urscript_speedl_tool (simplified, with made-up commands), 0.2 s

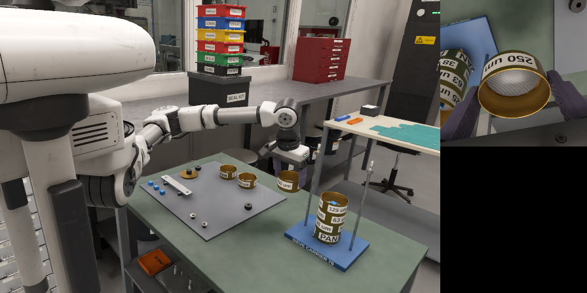R 231 418 813, 19 97 18, -68 0 73, 76. Base. Camera 1440, 1 37 93, 100 -4 0

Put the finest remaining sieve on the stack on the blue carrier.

speedl(in_tool([0.074, -0.187, -0.097, 0.00, 0.00, 0.00]), a=5)
rq_move(97)
set_base([0.000, 0.000, 0.00])
